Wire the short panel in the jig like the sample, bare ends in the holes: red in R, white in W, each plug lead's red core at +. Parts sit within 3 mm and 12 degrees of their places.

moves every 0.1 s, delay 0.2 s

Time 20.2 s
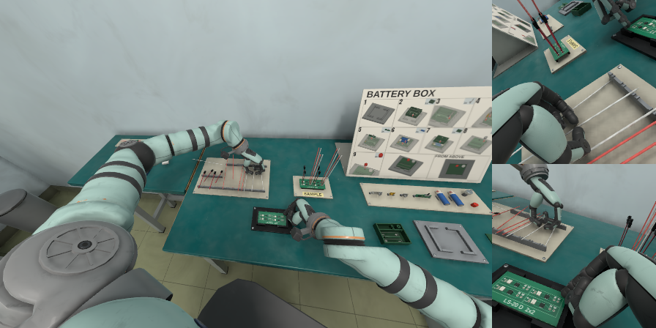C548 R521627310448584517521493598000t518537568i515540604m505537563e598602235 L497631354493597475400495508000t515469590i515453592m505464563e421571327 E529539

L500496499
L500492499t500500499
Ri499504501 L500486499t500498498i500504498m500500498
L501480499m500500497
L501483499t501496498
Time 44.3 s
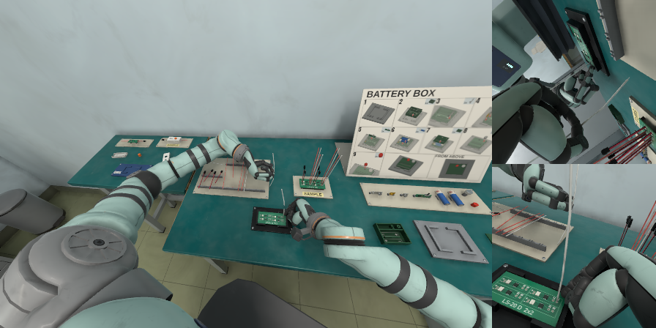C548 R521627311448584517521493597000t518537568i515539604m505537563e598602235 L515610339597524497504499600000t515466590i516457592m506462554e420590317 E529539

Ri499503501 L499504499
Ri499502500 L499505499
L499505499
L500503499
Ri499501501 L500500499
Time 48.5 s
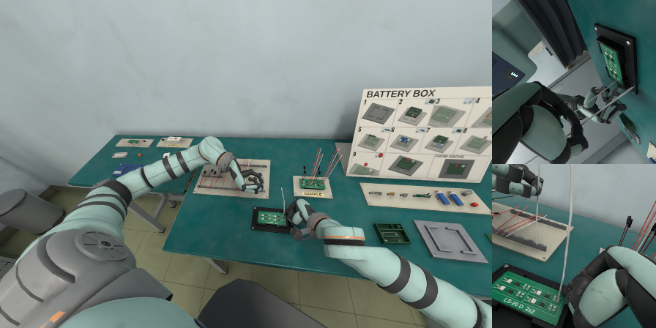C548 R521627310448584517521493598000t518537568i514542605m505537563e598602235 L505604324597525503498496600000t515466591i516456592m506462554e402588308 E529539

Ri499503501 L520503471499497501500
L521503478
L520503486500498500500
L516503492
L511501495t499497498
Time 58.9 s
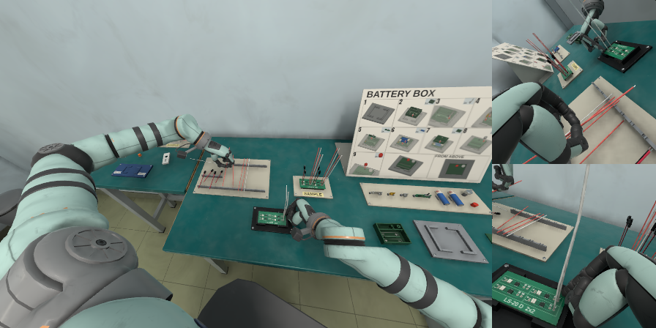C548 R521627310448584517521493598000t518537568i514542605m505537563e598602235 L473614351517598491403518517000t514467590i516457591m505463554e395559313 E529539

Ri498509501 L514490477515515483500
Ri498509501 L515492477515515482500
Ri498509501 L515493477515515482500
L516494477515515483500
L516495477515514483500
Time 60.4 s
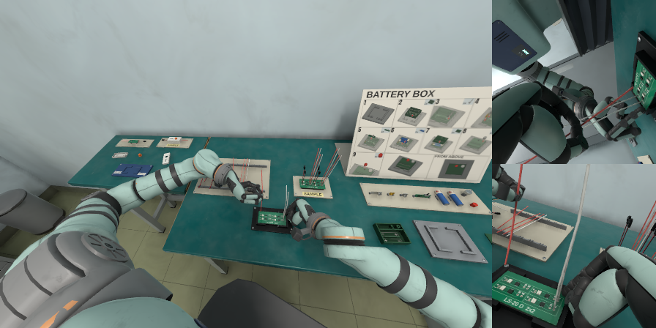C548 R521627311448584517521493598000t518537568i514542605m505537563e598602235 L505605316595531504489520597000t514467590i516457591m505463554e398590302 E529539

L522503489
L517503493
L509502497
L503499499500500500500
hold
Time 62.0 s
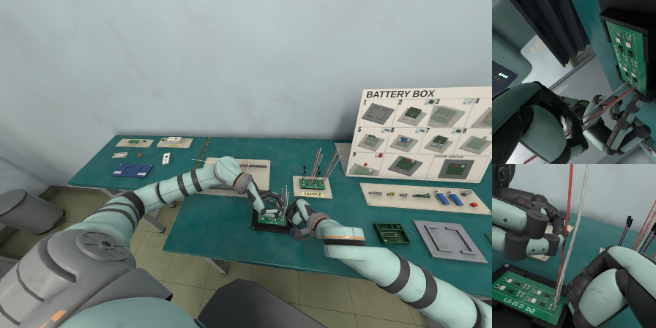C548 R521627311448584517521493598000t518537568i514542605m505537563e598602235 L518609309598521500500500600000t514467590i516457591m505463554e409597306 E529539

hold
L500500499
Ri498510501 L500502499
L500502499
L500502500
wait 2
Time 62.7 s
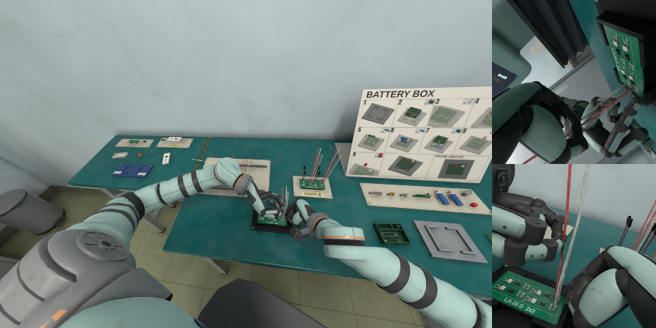C548 R521627311448584517521493598000t518537568i514542605m505537563e598602235 L518610309598521500500500600000t515467590i516457591m505463554e409598306 E529539

Lt501497499
Lt500499500i500501500
Lt500501500i500499500
Lt500502500i500498500
Lt500503500i500497500
Lt500504500i499495500m500500502
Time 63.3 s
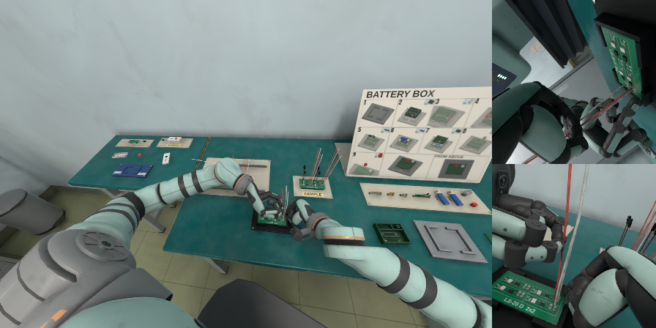C548 R521627311448584517521493598000t518537568i514542605m505537563e598602235 L518610309598521500500500600000t514467590i516456591m505463554e409598306 E529539

Lt500502500m500500505
Lm500501506
L498499499m500501504
L488498502499498501500i500499500m500501503
L476497506496496504500m500500502
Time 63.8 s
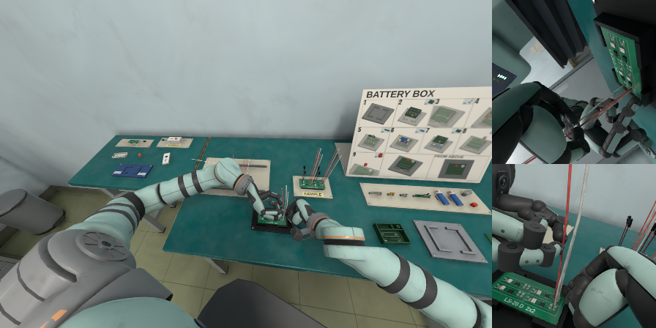C548 R521627311448584517521493598000t518537568i514542605m505537563e598602235 L518610309598521500500500600000t514470590i515451592m505464560e409598305 E529539

L471496511491491508500e476489489
L473496516487486512500m500499501
L476496518485484514500
L479496519485484514500m500500501
L482497519485484514500
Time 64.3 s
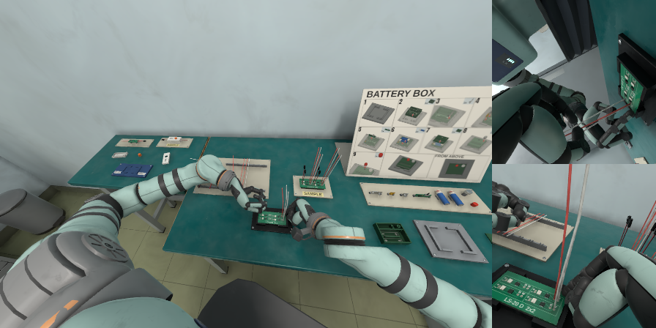C548 R521627311448584517521493598000t518537568i514542605m505537563e598602235 L505609315593536511482514597001t514470590i515450592m505464562e399592301 E529539

L484498520484484514500
L485498521484484514500
L486498522485483514500
L487498522485483514500
L488499522485484514500
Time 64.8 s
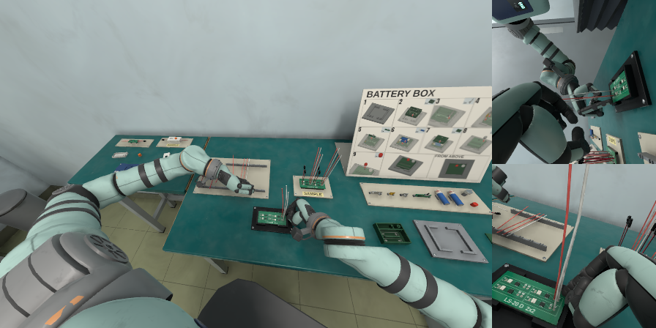C548 R521627311448584517521493598000t518537568i514542605m505537563e598602235 L494610327573565522448532579001t514470590i515450592m505464562e390580301 E529539

L489500523485484515500
L490500523484483515500
L490501523484483514500
L490502523485484514500
L491503524485484515500
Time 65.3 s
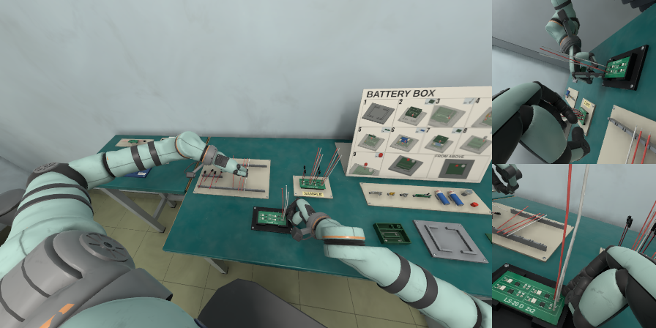C548 R521627311448584517521493598000t518537568i514542605m505537563e598602235 L486611342542589517416531544001t514470590i515450592m505464562e390565307 E529539

L492505524485483515500
L492506524485483515500
L493508523485484514500
L495509520487486512500
L496509516490489510500
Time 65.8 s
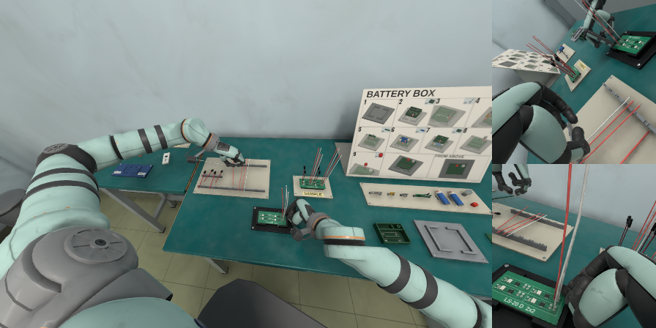C548 R521627310448584517521493598000t518537568i514542605m505537563e598602235 L481615354515599499402515511001t514470590i515450592m505464562e396560313 E529539

L498508511493492508500
L499506507495494505500
L500502503498497503500
hold
hold
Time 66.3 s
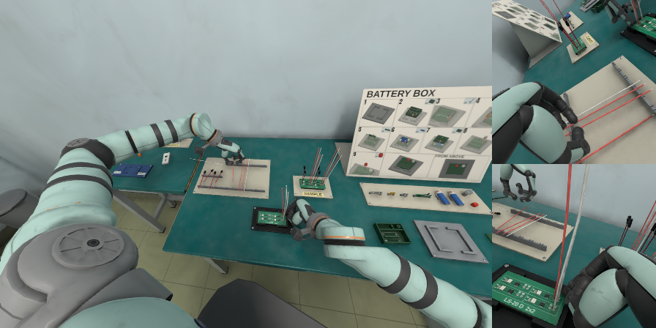C548 R521627310448584517521493598000t518537568i514542605m505537563e598602235 L479620360502599484400501493001t514470590i515450592m505464562e403562319 E529539

L500499500
hold
L500500499
L497505499
L494510499
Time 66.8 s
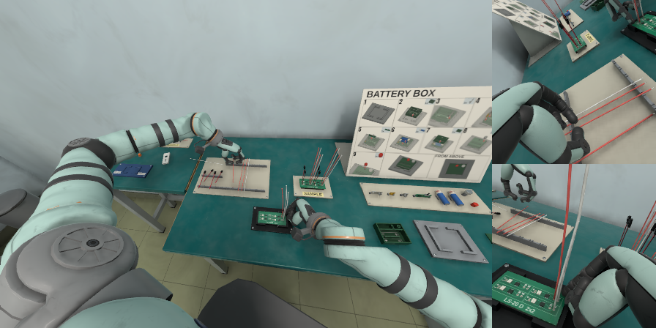C548 R521627310448584517521493598000t518537568i514542605m505537563e598602235 L478620361501599485400500493001t514470590i515450592m505464562e403562319 E529539

L494514499
L495517498
L497515498
L499510499
L500507499
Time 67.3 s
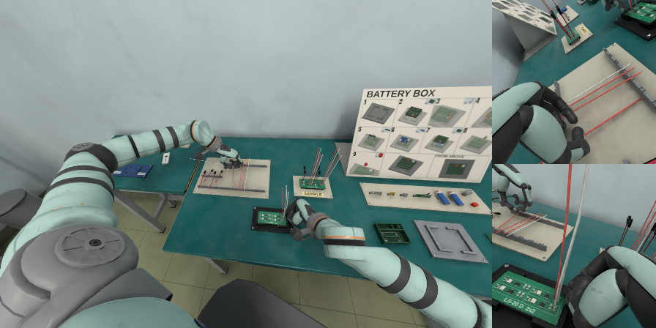C548 R521627310448584517521493598000t518537568i514542605m505537563e598602235 L476628360502599485400500493001t514470590i515450592m505464562e403565318 E529539

L500504499
L500502499
hold
hold
L501499500
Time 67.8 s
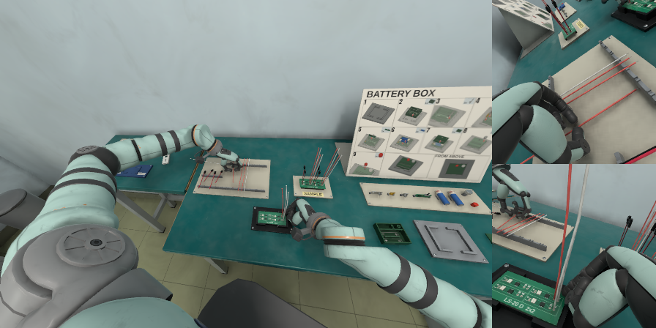C548 R521627310448584517521493598000t518537568i514542605m505537563e598602235 L475631360501599485400500493001t514470590i515450592m505464562e403567318 E529539

hold
Ri498511502
Lt500498500i500503500
Lt500496500i500505500
hold
Lt500496501i500505500
L500498499t500497500i500504499
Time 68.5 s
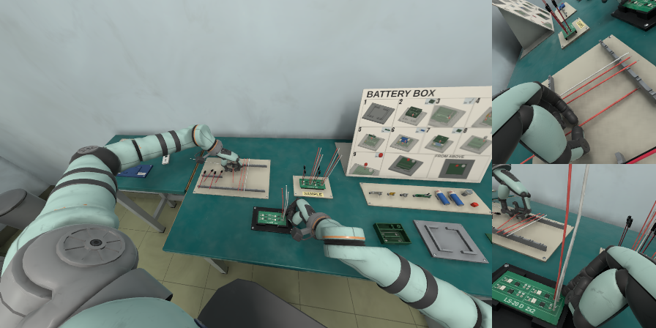C548 R521627310448584517521493598000t518537568i514542605m505537563e598602235 L476631361501599485400500493000t514469590i515452592m505464562e403567318 E529539

L500495499500499499500t500497500
L500490499t501499499i501502499
L500483499500500500500t501497498i501504498m500500498
L501480499m500500497
L501486499
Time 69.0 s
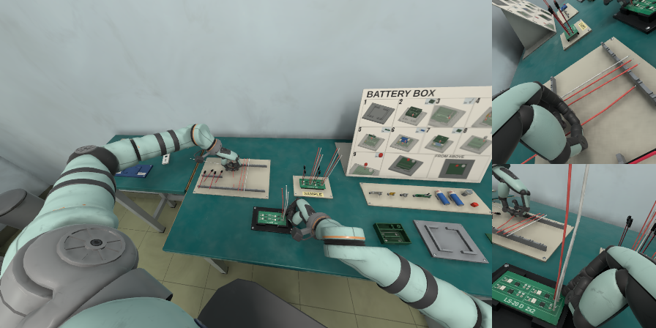C548 R521627310448584517521493598000t518537568i514542605m505537563e598602235 L475629360502599485400501492000t515466591i516456592m505464562e402565318 E529539

Lm500500497
Lm500500497
hold
L500497498
L502488493503503498500m500500498
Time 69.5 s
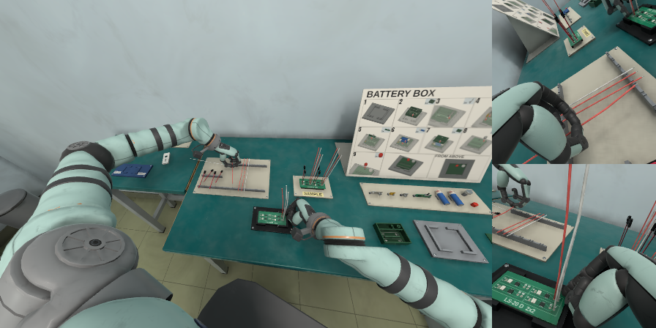C548 R521627310448584517521493598000t518537568i514542605m505537563e598602235 L476624360502599485400501492000t515466591i516456592m505464558e402563318 E529539

L504479488507506494500
L507477481511510490500
L508478477515513487500m500499498
L509481475517515486500
L509485475517515485500
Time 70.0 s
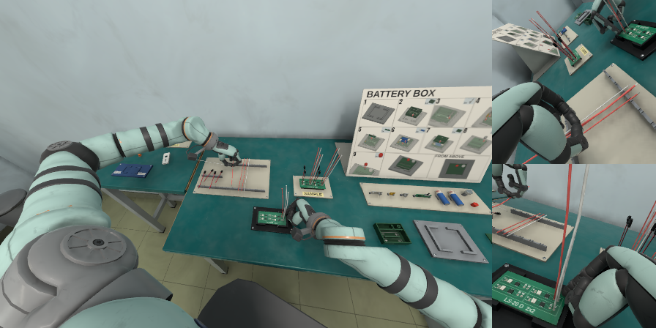C548 R521627310448584517521493598000t518537568i514542605m505537563e598602235 L478616355512599497401512505000t515466591i516456592m505464555e397559315 E529539

Ri498510501 L510487475517515485500e485508483
L510489474517515485500e488515484
L510491474516515485500
L511493475516515485500
L512494475517516485500
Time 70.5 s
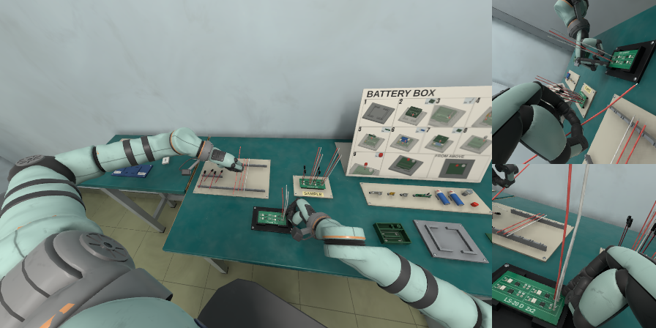C548 R521627310448584517521493598000t518537568i514542605m505537563e598602235 L484609341542588521414531539000t515466591i516456592m505463554e388560306 E529539

L512495475518516485500
L513496475517515485500
L514496475517515485500
L515497475517515485500
L516498476517515486500
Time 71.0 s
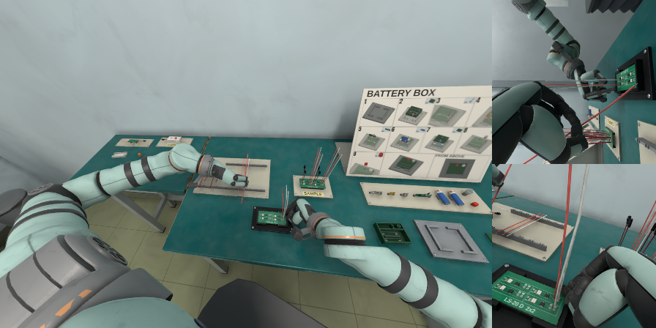C548 R521627310448584517521493598000t518537568i514542605m505537563e598602235 L492605328572563530440534572000t515466591i516456592m505463554e386575297 E529539

L517499476518515486500
L518500477517515485500
L521501477517516485500
L523502478517515486500
L524503482514511489500
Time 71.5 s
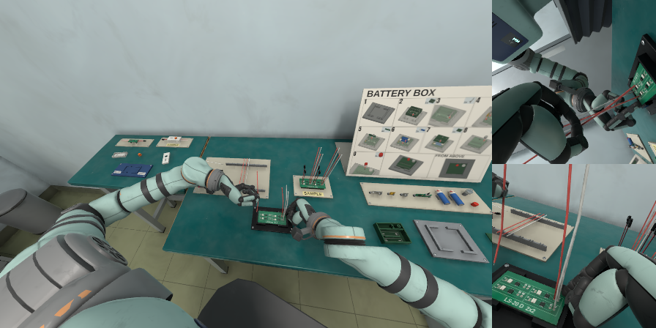C548 R521627310448584517521493598000t518537568i514542605m505537563e598602235 L503604314594527519476516596000t515466591i516456592m505463554e394593294 E529539

Ri499510501 L524503485509508493500
L522503490505505496500
L517503495
Ri498510501 L509501497
hold
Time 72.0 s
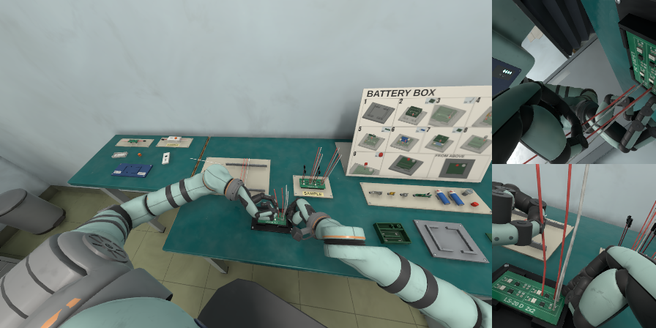C548 R521627310448584517521493598000t518537568i514542605m505537563e598602235 L514606307599511509490503599000t515466591i516456592m505463554e403600297 E529539

L500499500
L500499500
hold
L501501499
L501503499
L501502499
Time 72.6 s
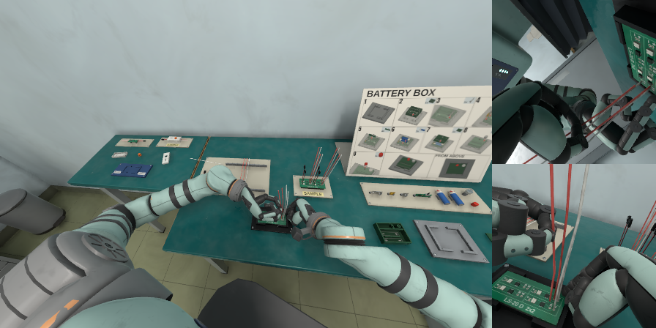C548 R521627310448584517521493598000t518537568i514542605m505537563e598602235 L516607306599512510490503599000t515466591i516456592m505463554e404601298 E529539

L501501499
hold
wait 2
L500500499
L500502499
L500502499
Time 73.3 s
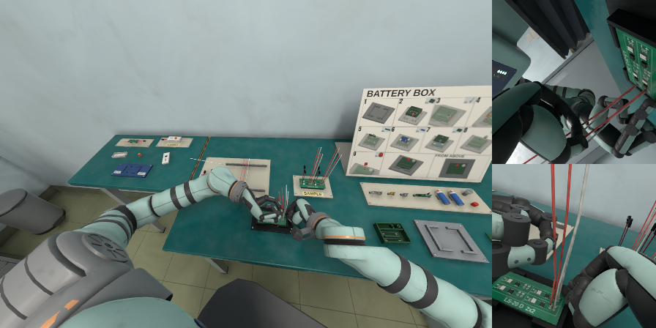C548 R521627310448584517521493598000t518537568i514542605m505537563e598602235 L516608306599512510490503599000t515466591i516456592m505463554e405602297 E529539

L500502499
hold
hold
hold
Lt500498499i500502499
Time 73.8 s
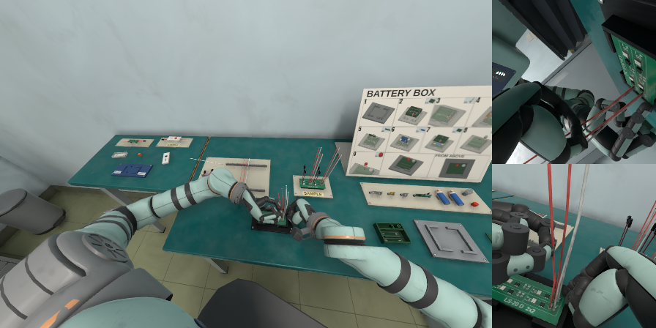C548 R521627310448584517521493598000t518537568i514542605m505537563e598602235 L516609306599512510490503599000t514466591i516456592m505463554e405602297 E529539

Lt501500500i500501500
Lt500501500i500499500
Lt500502500i500498500
Lt500503500i500497500
Lt500507500i499493500m500501503
Lm500500505
Lt500504500m500501506
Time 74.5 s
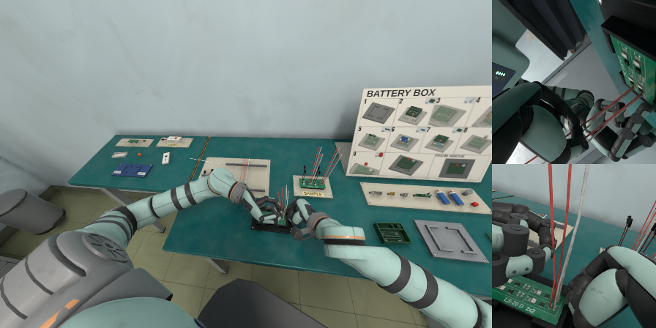C548 R521627310448584517521493598000t518537568i514542605m505537563e598602235 L516609306599512510490503599000t514468591i516454592m505463554e405602297 E529539

Lm500500505
Lm500500504
L493498501499499501500
L480497503498498502500
L470497506494495506500
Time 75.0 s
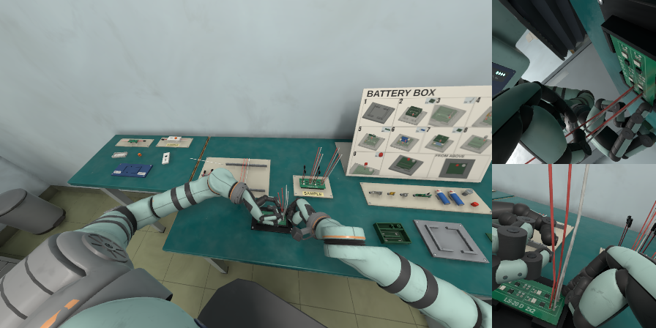C548 R521627310448584517521493598000t518537568i514542605m505537563e598602235 L516609306599512510490503599005t514473591i515448592m505464561e405602297 E529539

L467496511488491511500
L469495516485488514500e475477491
L472495518485487515500e478475494
L474496520484487516500e481472499
L475497521484487516500
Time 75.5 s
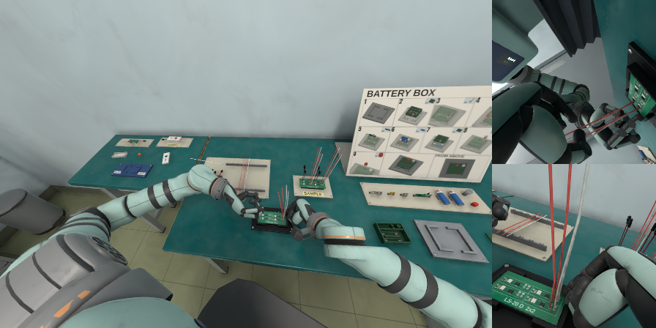C548 R521627310448584517521493598000t518537568i514542605m505537563e598602235 L501608312594530519475516596005t514473591i515448592m505463562e392593292 E529539

L477497521484487516500
L479497522484487516500
L480498523484486516500
L480499523485486516500
L480499523485487515500
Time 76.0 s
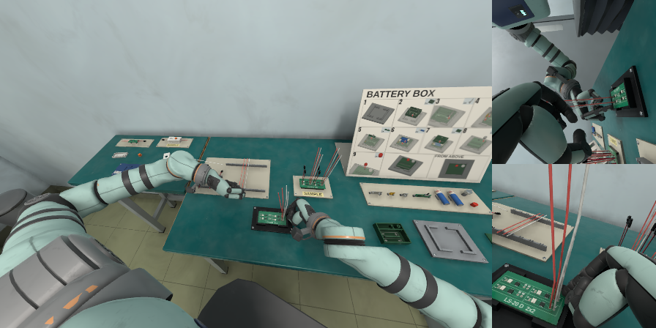C548 R521627311448584517521493598000t518537568i514542605m505537563e598602235 L487609324573563526446531578005t514473591i515448592m505463562e384576294 E529539

L481500524484487515500
L482501524484486516500
L483501524485486517500
L484502524484487516500
L484504525484487516500
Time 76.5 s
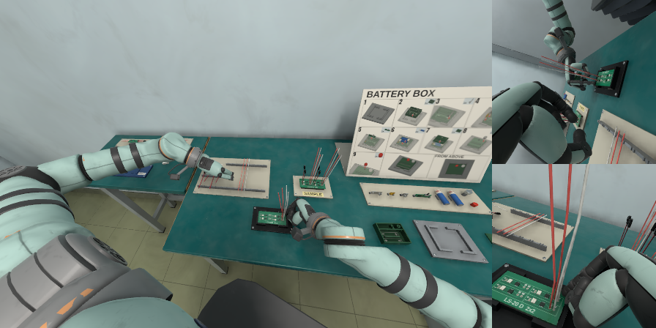C548 R521627311448584517521493598000t518537568i514542605m505537563e598602235 L475610337544588518419530550005t514473591i515448592m505463562e384559300 E529539

Ri499509501 L484506525484487517500
L485508525485487517500
L487509523486487515500
L489510519488489512500
Ri498510501 L492509514491492510500
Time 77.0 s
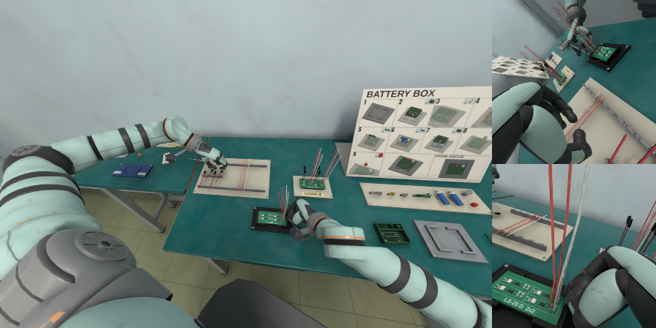C548 R521627311448584517521493598000t518537568i514542605m505537563e598602235 L465614351512599495403513520005t514473591i515448592m505463562e390556309 E529539

L496508509494495507500
L498505505497497504500
hold
hold
hold
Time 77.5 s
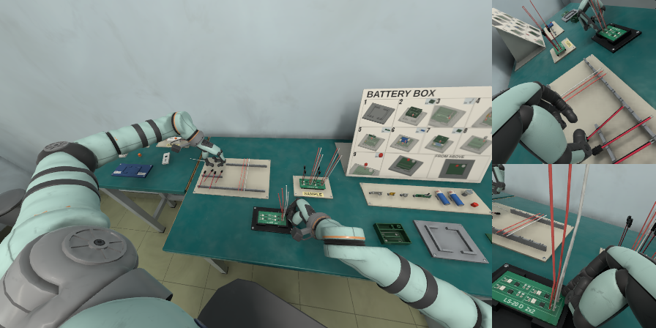C548 R521627310448584517521493598000t518537568i514541605m505537563e598602235 L460619358498598479400499505005t514473591i515448592m505463562e396559314 E529539

L497505500
L494512500
L494515499
L495516499
L497514499
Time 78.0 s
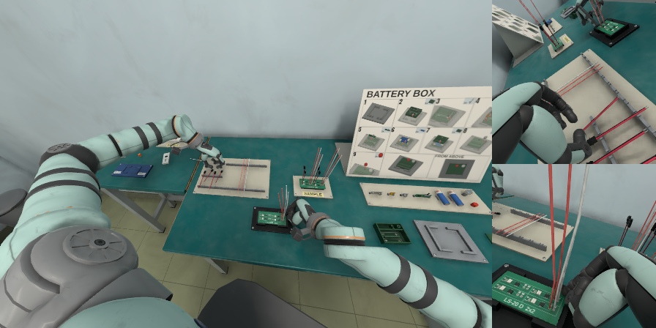C548 R521627310448584517521493598000t518537568i514542605m505537563e598602235 L458623358498598479400499505005t514473591i515448592m505463562e396560314 E529539

L499511499
L500507499
Ri498510501 L500504499
L500502499
L500501499
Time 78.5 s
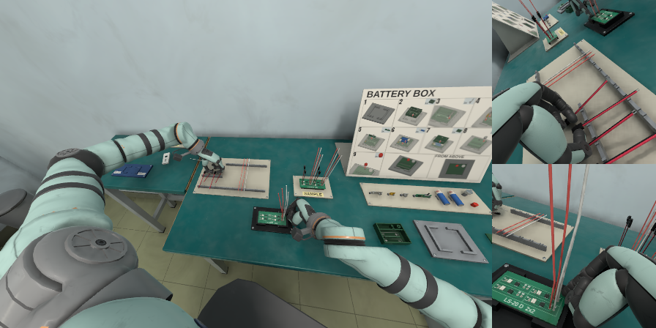C548 R521627310448584517521493598000t518537568i514542605m505537563e598602235 L457630358498598479400499505005t514473591i515448592m505463562e397564314 E529539

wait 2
Lt500497500i500503500
Lt500495500i500506500
hold
Ri498510502 Lt500496500i501506500
Lt500501499i500502498
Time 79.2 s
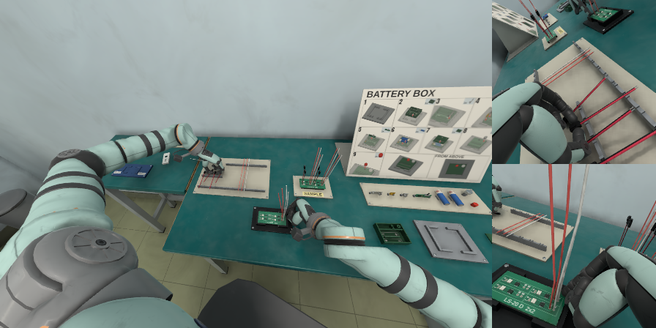C548 R521627310448584517521493598000t518537568i514542605m505537563e598602235 L457631358498598480400499505000t514470591i515452592m505463562e397565314 E529539

Lt500500499m500500499
L501498500m500500498
L501494500t500498499i500502499
L500490499i500502500m500500498
L500484499
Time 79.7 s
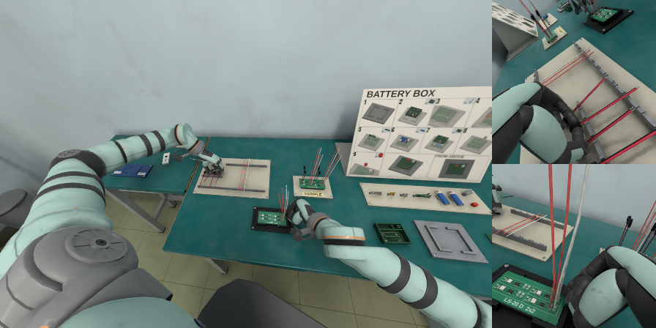C548 R521627310448584517521493598000t518537568i514542605m505537563e598602235 L457631358498598480400499505000t514470590i516453591m506463561e397565314 E529539

L500480499500500501500
L500486499
L500494499
hold
hold
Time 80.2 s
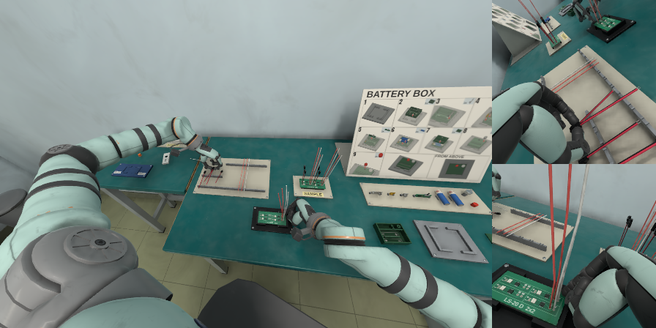C548 R521627310448584517521493598000t518537568i514542605m505537563e598602235 L457624358497598480400498505000t514470590i515454592m506463559e396561314 E529539

L504489494502503496500
L508479489505507492500
L512477484509511487500
L514479480512514483500
L515482479513516482500
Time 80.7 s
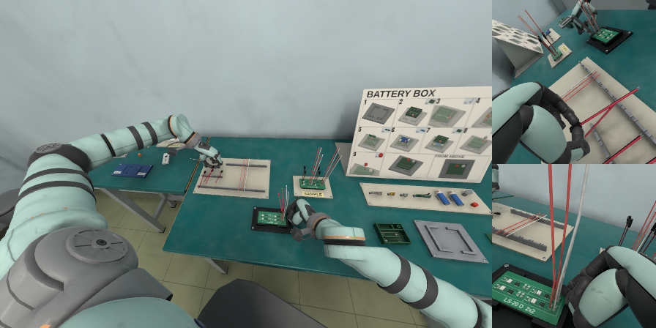C548 R521627310448584517521493598000t518537568i514542605m505537563e598602235 L459618355504599485401506513000t514470590i515454592m506463559e394558312 E529539

L516486479512516481500
L516488479512516481500e493513490
L517490479513517481500e495515492
L517492479513517481500e497518493
L518493479512516481500
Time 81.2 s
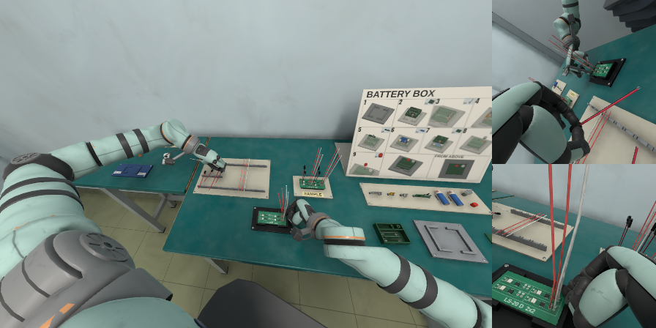C548 R521627310448584517521493598000t518537568i514542605m505537563e598602235 L470610344540592504420533549000t514470590i515454592m506463559e387560305 E529539

L518494479512516481500
L519495479513516481500
L520495480513516481500
L521496480513517482500
Ri499510501 L521497479513517482500
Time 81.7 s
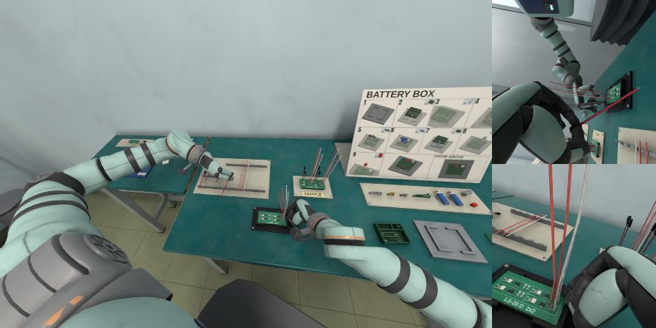C548 R521627311448584517521493598000t518537568i514542605m505537563e598602235 L480607334569572507450541576000t514470590i515454592m506463559e388570302 E529539

Ri499510501 L522498479512516481500
Ri499510501 L524499479512516481500
Ri498510501 L525500479513516482500
Ri498510501 L528501478513516482500
Ri498510501 L530502478512515483500
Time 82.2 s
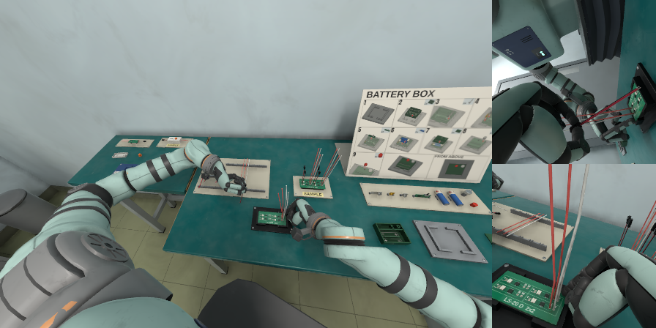C548 R521627311448584517521493598000t518537568i514542605m505537563e598602235 L493606322591542496491530595000t514470590i515454592m506463559e395584304 E529539

L529503481510512487500
L527503483507508491500
L523503487503504495500
L517503491
L509501495
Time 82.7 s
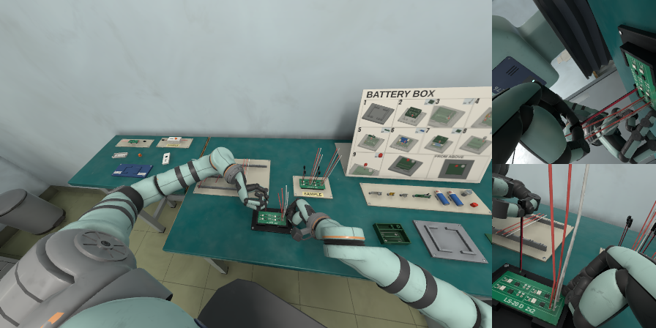C548 R521627311448584517521493598000t518537568i514542605m505537563e598602235 L509607311596520480518512598000t514470590i515454592m506463559e408594308 E529539

hold
hold
L500499500
hold
L501501499498499498500
Ri499509501 L501503499496498496500
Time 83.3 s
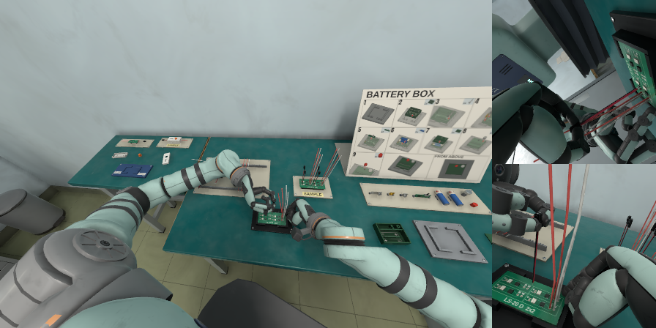C548 R521627311448584517521493598000t518537568i514542605m505537563e598602235 L512608310596520480518511598000t514470590i515454592m506463559e412597308 E529539

L500503499
L500501500
L501500499
hold
hold
